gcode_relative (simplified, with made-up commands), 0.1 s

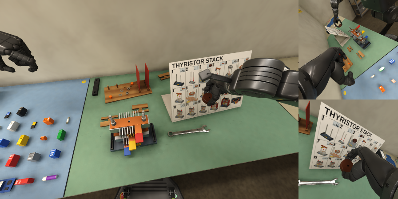R 403 -242 193, 0 2 -100, 97 -22 0, 43, tips 15 17 124, 24 74 125, 7 76 125, -10 43 56, -22 41 51. L 406 402 318, 0 0 -100, 0 100 0, 30, tips 16 -16 107, 16 -78 108, 7 -43 74, -10 -41 66, -21 -39 60. Base. Head 0 48. Camera 104 1 562, 62 0 -79, 0 -100 0

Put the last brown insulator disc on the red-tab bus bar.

T1 G91 G1 X-6.2 Y21.8 Z6.7 A-0.1 B-0.1 C1.6 S28.4
T2 G91 G1 X0.2 Y0.3 Z-0.2 A0.0 B0.0 C0.0 S29.9
